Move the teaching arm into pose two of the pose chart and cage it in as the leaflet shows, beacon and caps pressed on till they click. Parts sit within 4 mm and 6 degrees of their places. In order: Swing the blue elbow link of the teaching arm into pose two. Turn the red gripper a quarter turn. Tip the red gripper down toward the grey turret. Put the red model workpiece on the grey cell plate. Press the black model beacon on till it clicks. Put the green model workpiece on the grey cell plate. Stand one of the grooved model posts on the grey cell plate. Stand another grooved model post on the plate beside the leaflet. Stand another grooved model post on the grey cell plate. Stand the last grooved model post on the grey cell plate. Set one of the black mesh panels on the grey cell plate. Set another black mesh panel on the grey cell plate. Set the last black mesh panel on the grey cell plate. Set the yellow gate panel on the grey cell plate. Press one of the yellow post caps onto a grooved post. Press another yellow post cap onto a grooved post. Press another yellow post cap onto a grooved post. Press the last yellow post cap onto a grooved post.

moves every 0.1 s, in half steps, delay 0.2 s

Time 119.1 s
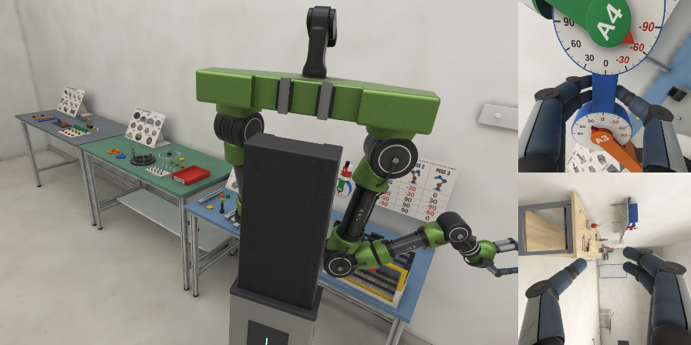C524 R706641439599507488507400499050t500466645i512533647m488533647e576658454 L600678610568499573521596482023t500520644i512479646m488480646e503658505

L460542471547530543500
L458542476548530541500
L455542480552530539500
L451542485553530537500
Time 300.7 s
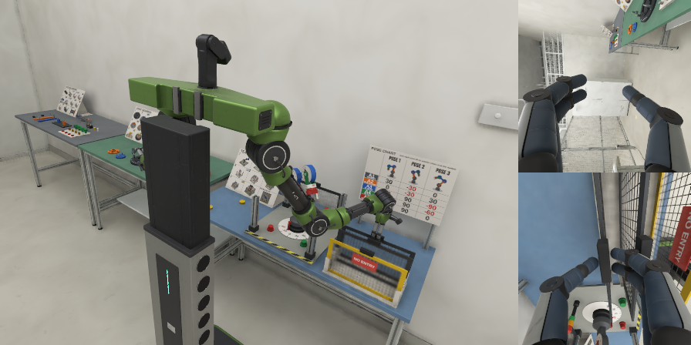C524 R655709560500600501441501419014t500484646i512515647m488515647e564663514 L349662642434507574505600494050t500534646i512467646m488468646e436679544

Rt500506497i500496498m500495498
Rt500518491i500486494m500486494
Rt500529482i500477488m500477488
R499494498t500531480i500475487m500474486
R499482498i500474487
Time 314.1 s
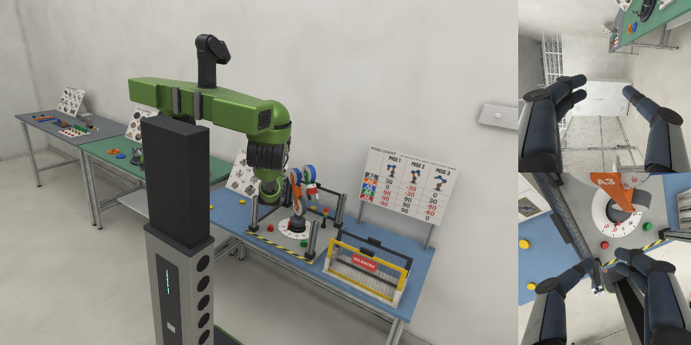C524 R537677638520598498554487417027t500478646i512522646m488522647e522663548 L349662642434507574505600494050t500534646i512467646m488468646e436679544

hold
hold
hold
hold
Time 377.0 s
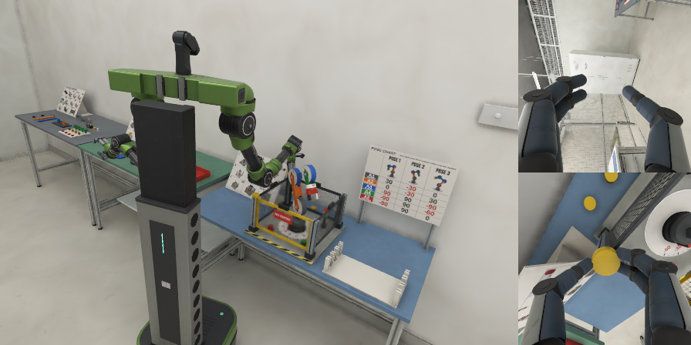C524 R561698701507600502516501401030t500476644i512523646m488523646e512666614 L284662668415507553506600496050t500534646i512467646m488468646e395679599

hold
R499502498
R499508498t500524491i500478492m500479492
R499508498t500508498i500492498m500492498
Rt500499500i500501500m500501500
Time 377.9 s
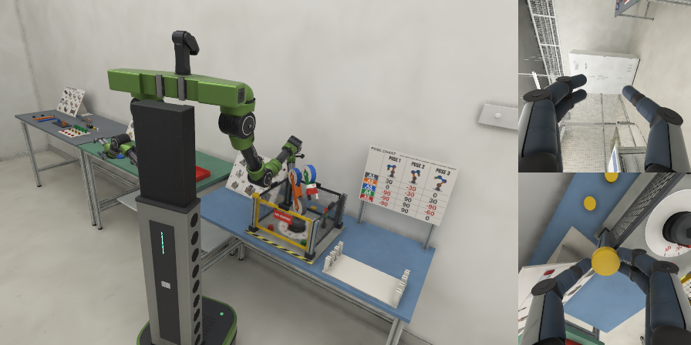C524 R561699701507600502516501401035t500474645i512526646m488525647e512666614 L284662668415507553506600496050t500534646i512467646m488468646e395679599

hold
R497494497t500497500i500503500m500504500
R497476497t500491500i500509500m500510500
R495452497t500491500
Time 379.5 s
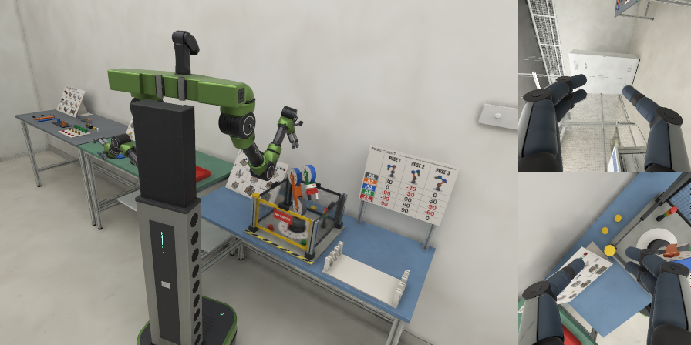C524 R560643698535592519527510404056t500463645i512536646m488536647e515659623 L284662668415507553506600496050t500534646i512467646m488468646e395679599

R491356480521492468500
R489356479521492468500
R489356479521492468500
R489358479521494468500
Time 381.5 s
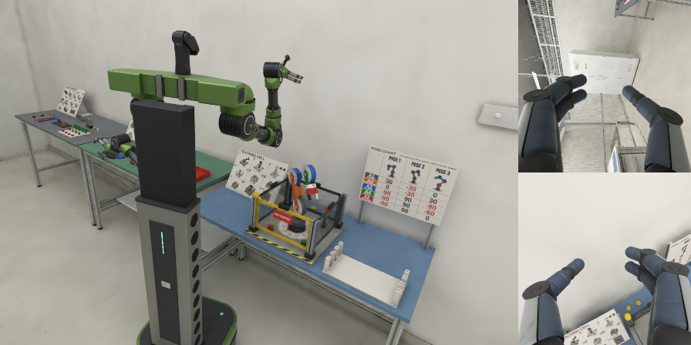C524 R552551686577527557553521418056t500463645i512536646m488536647e524624649 L284662668415507553506600496050t500534646i512467646m488468646e395679599

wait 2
B499496502
B497490506
B495482512
B493475516
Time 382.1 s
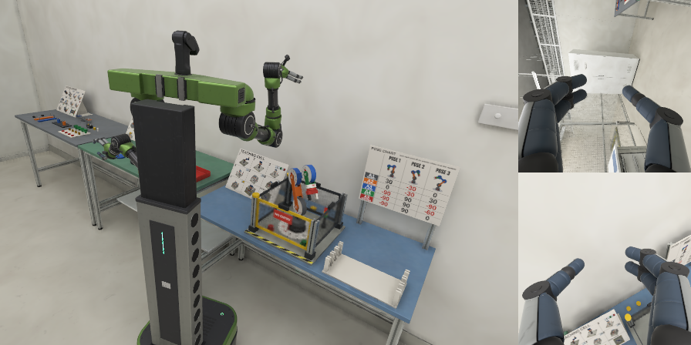C524 R552550686577527558554521419056t500463645i512536646m488536647e525624648 L284662667415508552506600496050t500534646i512467646m488468646e396679597

B492467520
B490461524
B488455528
B487450531
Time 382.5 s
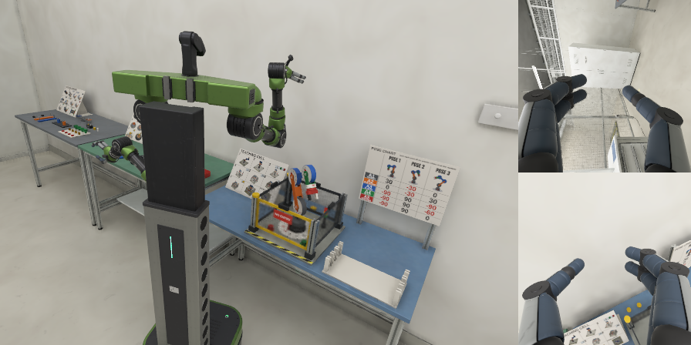C524 R558550685573527562559521422056t500463645i512536646m488536647e532624646 L291662650412507547506600496050t500534646i512467646m488468646e407679588

B487445534
B486441537
B485438539
B484435540
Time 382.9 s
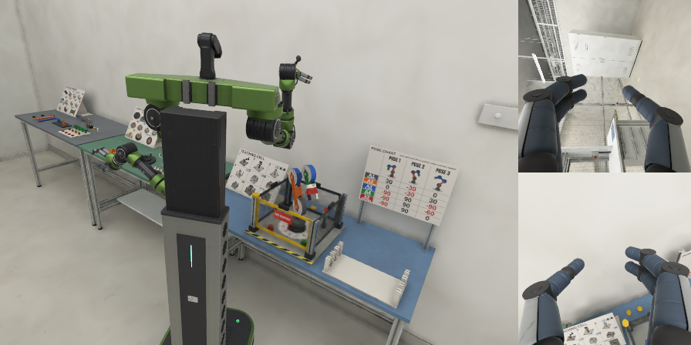C524 R565550686566527570567521428056t500463645i512536646m488536647e544624644 L304662623408507537507600497050t500534646i512467646m488468646e426679573

B484433541
B484432542
B484432542
B484433542
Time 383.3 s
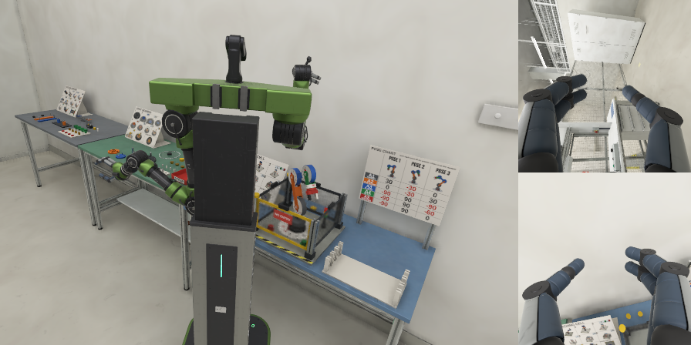C524 R576550686557527578575521437056t500463645i512536646m488536647e560624643 L325662591404507526507600498050t500534646i512467646m488468646e452679558

B484435541
B485437539
B485441537
B486445535
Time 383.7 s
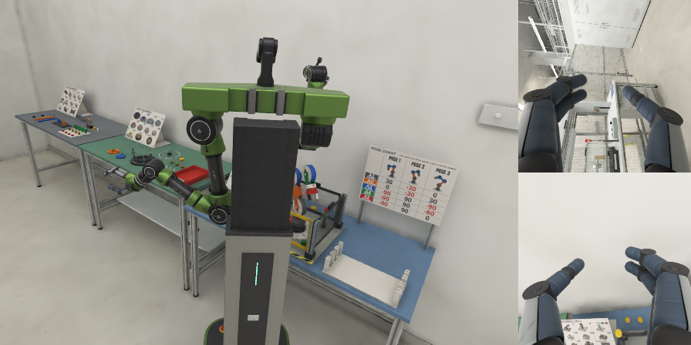C524 R587551689547527584582521447056t500463645i512536646m488536647e575624644 L349662563401507513507600499050t500534646i512467646m488468646e479679546

B487449532
B489454528
B490460524
B491467521
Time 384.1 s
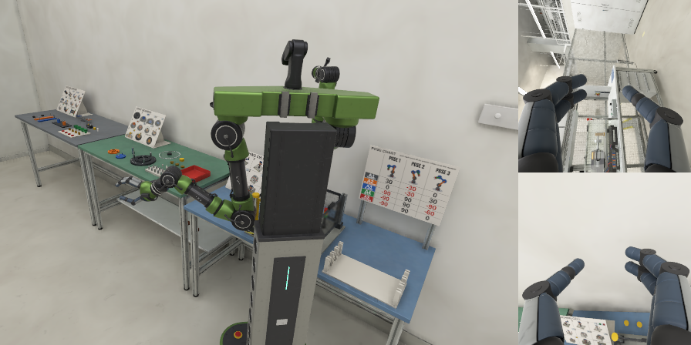C524 R594551692538527588587521456056t500463645i512536646m488536647e587624646 L370661543400507504507600500050t500534646i512467646m488468646e501679539

B493474517
B495481512
B497488507
hold
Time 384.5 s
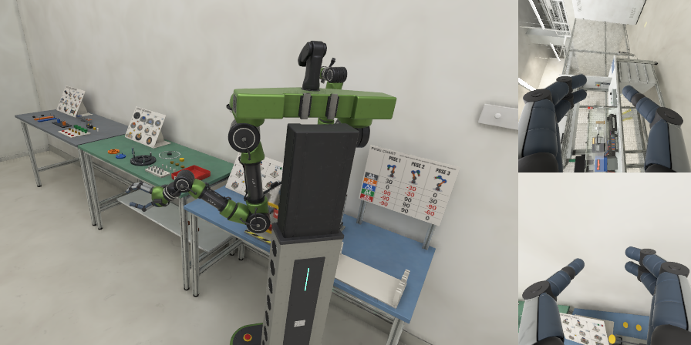C524 R598551694534527590589521460056t500463645i512536646m488536647e593624648 L382661534400507498507600500050t500534646i512467646m488468646e513679536

hold
hold
hold
hold
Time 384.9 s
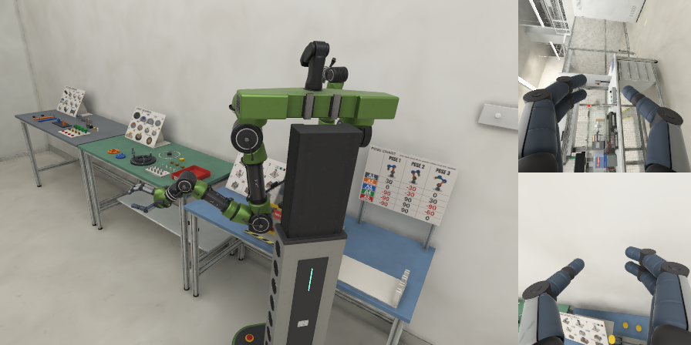C524 R598551695533527590589521461056t500463645i512536646m488536647e594624648 L383662533400507498507600500050t500534646i512467646m488468646e514679536

hold
hold
hold
hold
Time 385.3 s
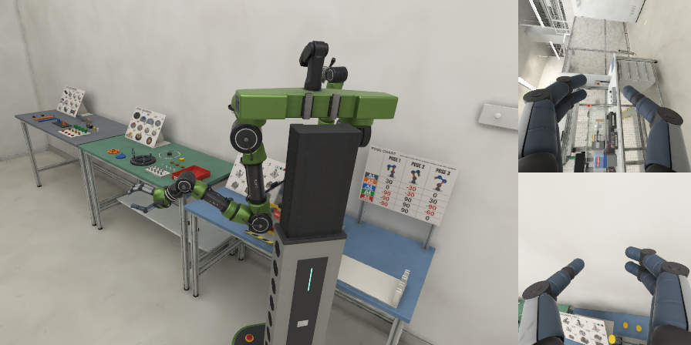C524 R598551694533527590589521461056t500463645i512536646m488536647e594624648 L383662533400507498507600500050t500534646i512467646m488468646e514679536

hold
R501524504494498500500
R505554512487498501500
R509590521477496502500
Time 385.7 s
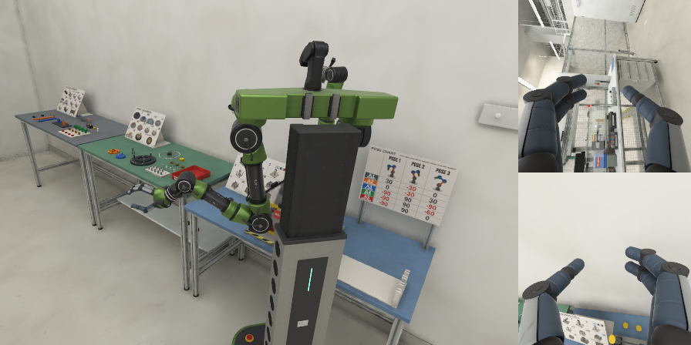C524 R598551695533528590590521461056t500463645i512536646m488536647e594625648 L383662533400507498507600500050t500534646i512467646m488468646e514679536

R511616528470494503500
R514632533466492504500
R516640533462492503500
R517642531462492505500
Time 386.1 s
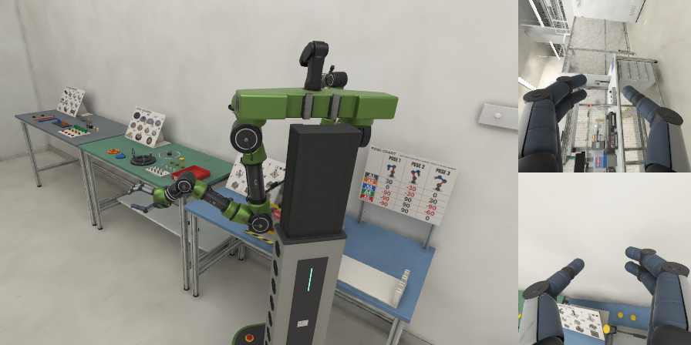C524 R599568699530541586590517461056t500463645i512536646m488536647e598634643 L383662533400507498507600500050t500534646i512467646m488468646e514679536

R517642529462492505500
R518642527462492505500
R520642526460490504500
R521644524459490506500
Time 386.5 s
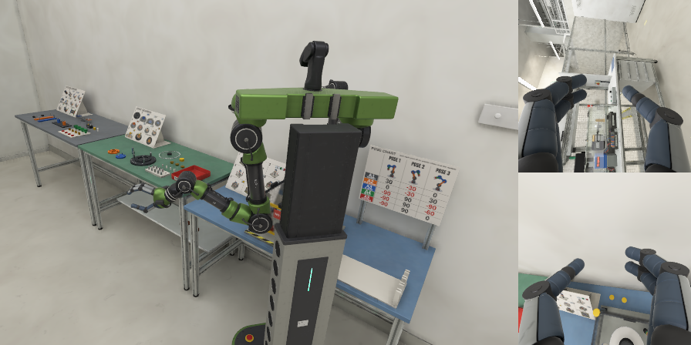C524 R602591704526558577592510462056t500463645i512536646m488536647e604644636 L383662533400507498507600500050t500534646i512467646m488468646e514679536

R522644520461490506500
R521646516463492509500
R520646511463492509500
R519646507465492509500
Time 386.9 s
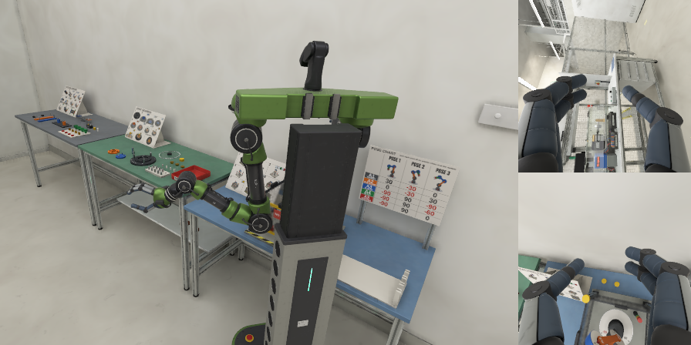C524 R605615708520574564593505465056t500463645i512536646m488536647e608652630 L383662533400507498507600500050t500534646i512467646m488468646e514679536

R517646505465492509500
R514646502466492510500
R513646497469492508500
R510648492469494508500
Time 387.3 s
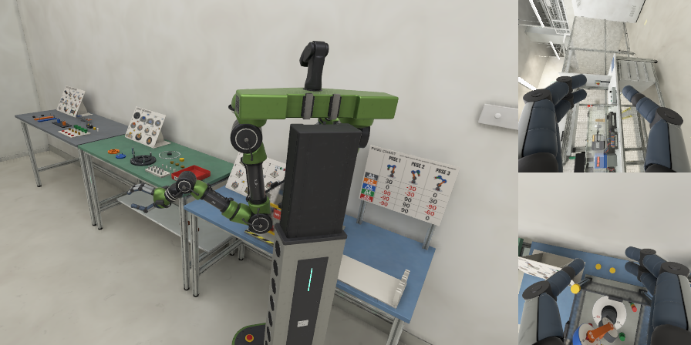C524 R608638709513586549595504468056t500463645i512536646m488536647e610658623 L383662533400507498507600500050t500534646i512467646m488468646e514679536

R507648489471494509500
R505648487473494509500
R504648486475494510500
R502648484475496510500
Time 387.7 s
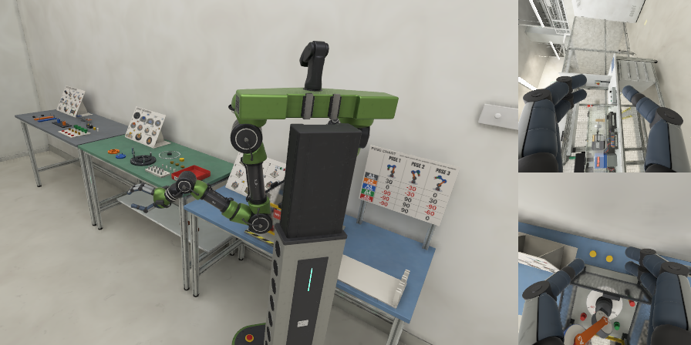C524 R609662708507594534596503471056t500463645i512536646m488536647e611663616 L383662533400507498507600500050t500534646i512467646m488468646e514679536

R499648481477498509500
R497648481480498507500
R495648480480498507500
R492646482482500506500
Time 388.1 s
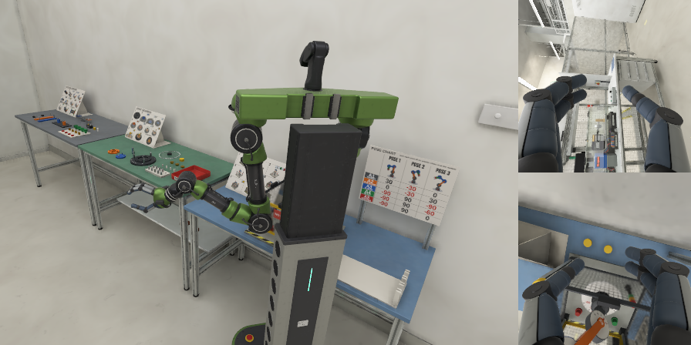C524 R609686705502598521596504472056t500463645i512536646m488536647e611667610 L383662533400507498507600500050t500534646i512467646m488468646e514679536

R490648481483502504500
R490648481485504502500
R490648483485504502500
R489648485485506500500
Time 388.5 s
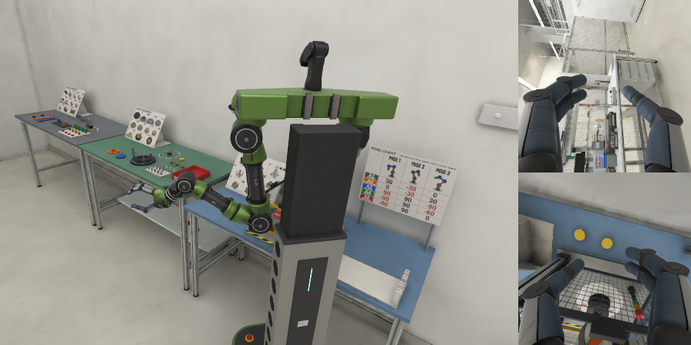C524 R607710703499599511596504471056t500463645i512536646m488536647e610669607 L383662533400507498507600500050t500534646i512467646m488468646e514679536

R490644489486508498500
R492626490488510497500
R494600492490508497500
R498562493494506498500
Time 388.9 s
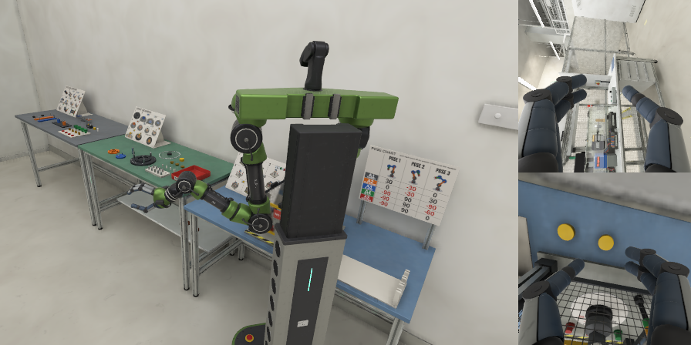C524 R606733701499600502594502467056t500463645i512536646m488536647e610668609 L383662533400507498507600500050t500534646i512467646m488468646e514679536

hold
hold
R499502498
hold
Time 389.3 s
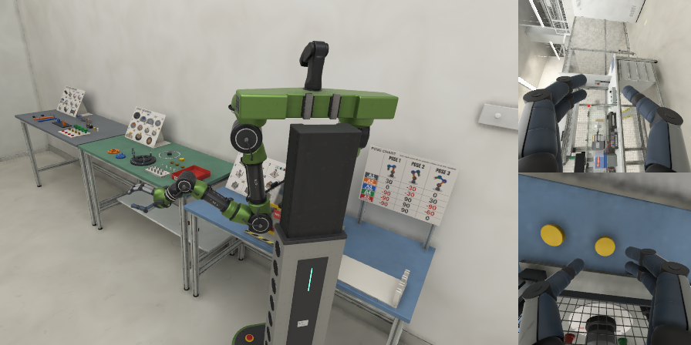C524 R606741700500600500594500465056t500463645i512536646m488536647e610667610 L383662533400507498507600500050t500534646i512467646m488468646e514679536

hold
R502522499
R503544497
R503560497
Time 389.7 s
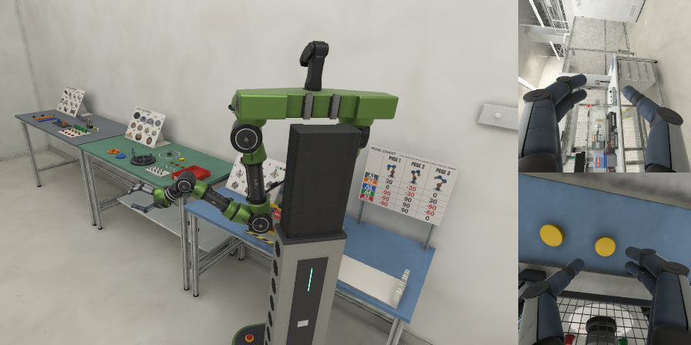C524 R605742700500600500594500465056t500463645i512536646m488536647e610667611 L383662533400507498507600500050t500534646i512467646m488468646e514679536

R503562497
R503558497
R501550496
R501534498
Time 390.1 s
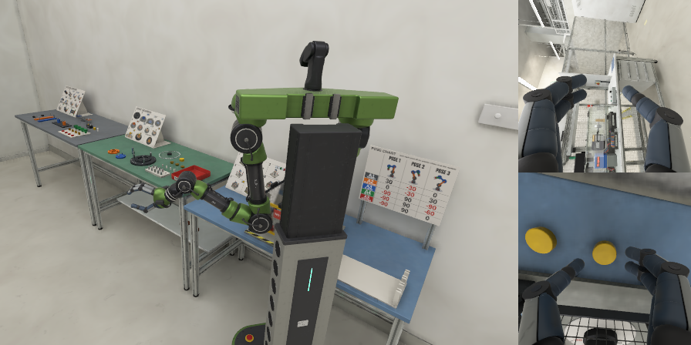C524 R606752700500600500594500465056t500463645i512536646m488536647e610664614 L383662533400507498507600500050t500534646i512467646m488468646e514679536

hold
hold
Rt500504500i500496500m500496500
Rt500505500i500495500m500495500
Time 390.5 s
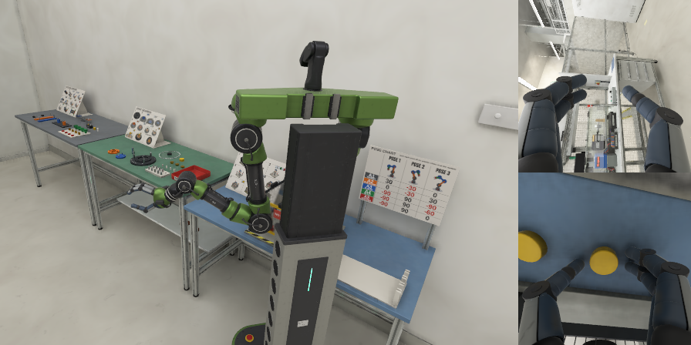C524 R606757700500600500594500465056t500463645i512536646m488536647e611663617 L383662533400507498507600500050t500534646i512467646m488468646e514679536

Rm500495500
Rt500505500i500495500m500495500
Rt500504500i500495500m500495500
Rt500504500i500495500m500495500
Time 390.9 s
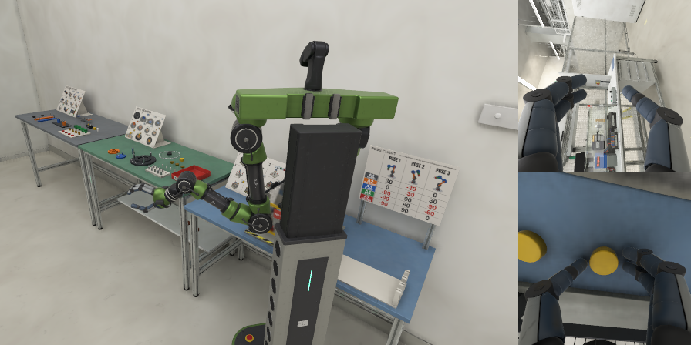C524 R606756700500600500594500465047t500468645i512532646m488532647e611663617 L383662533400507498507600500050t500534646i512467646m488468646e514679536

Rt500504500i500495500m500495500
Rt500504500i500495500m500495500
Rt500504500i500495500m500495500
Rt500504500i500495500m500495500
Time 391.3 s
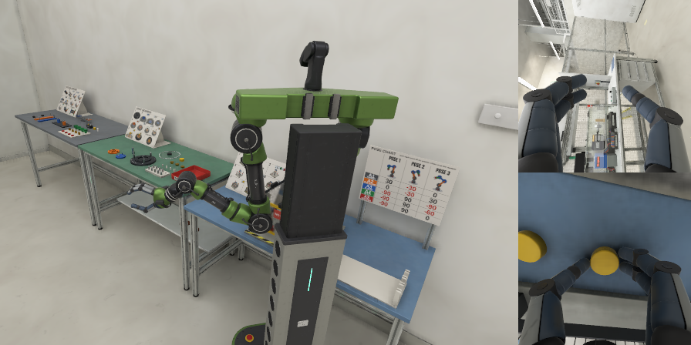C524 R606757700500600500594500465037t500472645i512526646m488527647e611663617 L383662533400507498507600500050t500534646i512467646m488468646e514679536

Rt500499500i500499500m500499500
Rt500512496i500491497m500490497
Rt500525490i500481493m500481493
Rt500534483i500474489m500474489
R501496498t500532485
R501482498i500474490m500474490
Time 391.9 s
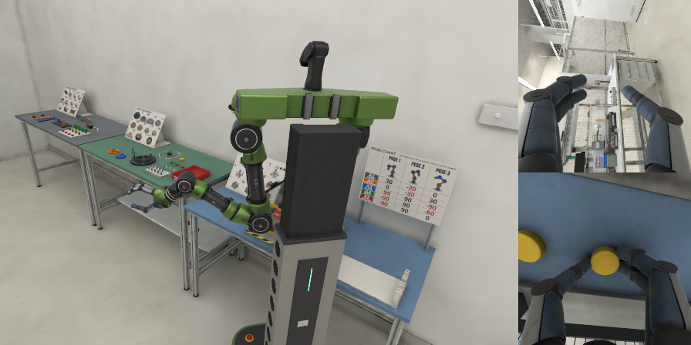C524 R606757700500600500594500465031t500476644i512523646m488524646e611663617 L383662533400507498507600500050t500534646i512467646m488468646e514679536

R501468498
R499452498
R501446498
R499458496
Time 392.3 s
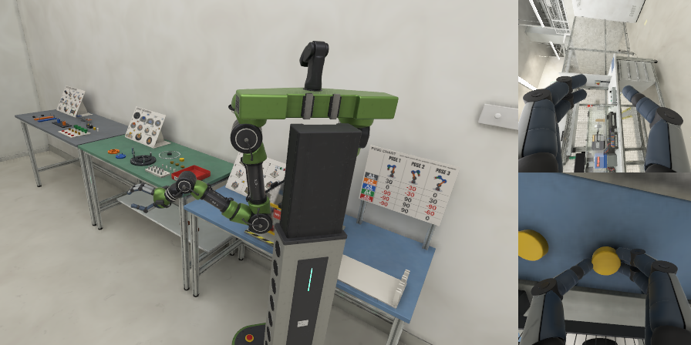C524 R606754700500600500594500465030t500477643i512523646m488524646e610664615 L383662533400507498507600500050t500534646i512467646m488468646e514679536

hold
hold
R501496498
hold
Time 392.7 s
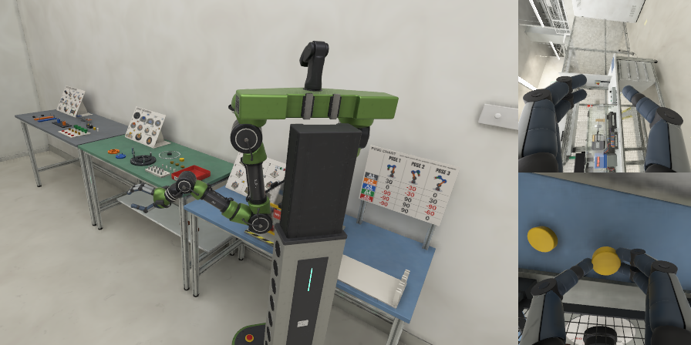C524 R606748700500600500594500465030t500477643i512523646m488524646e610666612 L383662533400507498507600500050t500534646i512467646m488468646e514679536

hold
hold
R501470496501502498500
R504438493501506498500
R508400486499512498500
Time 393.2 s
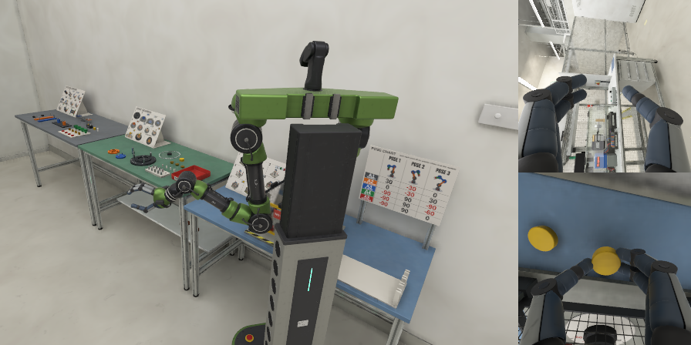C524 R606747700500600500593500464030t500477643i512523646m488524646e610666612 L383662533400507498507600500050t500534646i512467646m488468646e514679536

R512374476499520498500
R516360469499528498500
R518354461499534498500
R515352456501536498500
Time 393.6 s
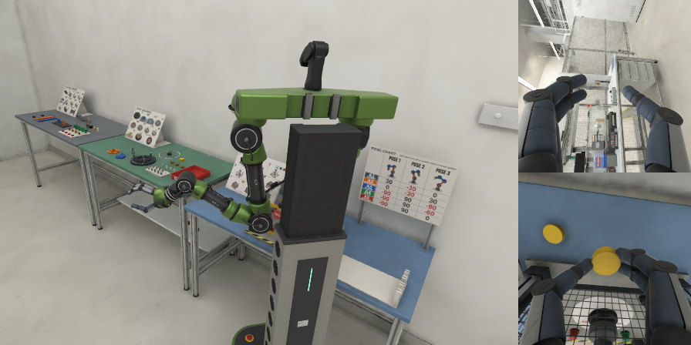C524 R608730697501600500590499456030t500477643i512523646m488524646e609670604 L383662533400507498507600500050t500534646i512467646m488468646e514679536

R511352451501536498500
R503356441502536499500
R497362431502536501500
R487372416502534501500
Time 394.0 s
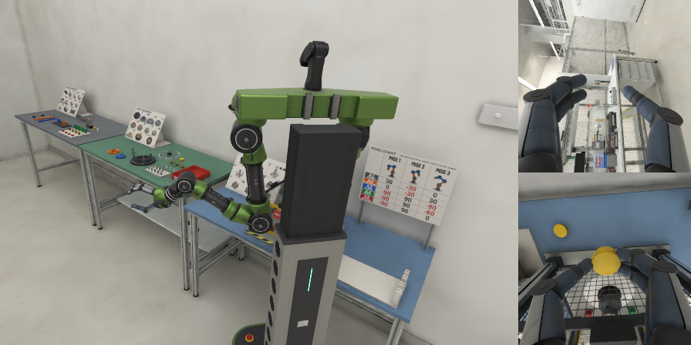C524 R610706690502600500580498440030t500477643i512523646m488524646e608674597 L383662533400507498507600500050t500534646i512467646m488468646e514679536

R477386407499532502500t500529487i500473489m500473490
R472410410499526504500
R473432423497520503500
R481460447
